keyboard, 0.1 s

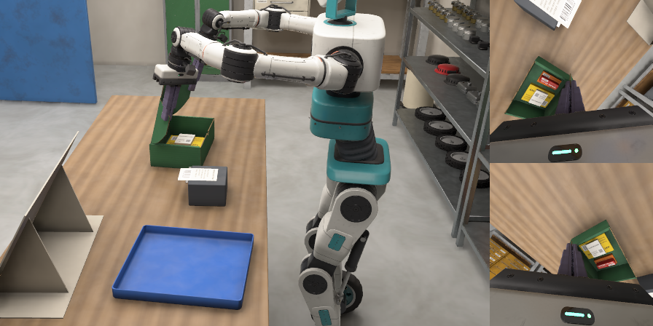R -186 683 1968, -32 95 -3, 60 18 -78, 2. L -234 670 1651, -25 97 3, -77 -18 -61, 2. Base. Camera 868, 1 45 89, 100 -2 0

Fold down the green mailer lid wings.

R> d2 f1 s4 k1 e4 x2 L> d3 w2 i1 q4 x2
